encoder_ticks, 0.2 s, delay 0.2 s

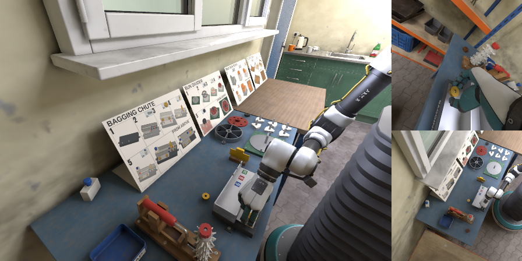R joints -4 17 103 16 -62 1, 430 -314 50, 0 -1 -100, 100 4 0, 28, tips 16 26 124, 24 70 125, 6 70 125, -10 42 56, -22 42 51. Torso joints 451. Base. Camera 798 -217 586, -59 -59 -55, -73 69 4
2007,2245,3221,2229,1341,2064,28,16,26,124,24,70,125,6,70,125,-10,42,56,-22,42,51,451,0,0,2048

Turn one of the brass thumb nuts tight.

2105,2374,3117,2686,1207,1478,35,15,21,124,24,72,125,6,72,125,-10,40,64,-22,40,58,451,0,0,2048
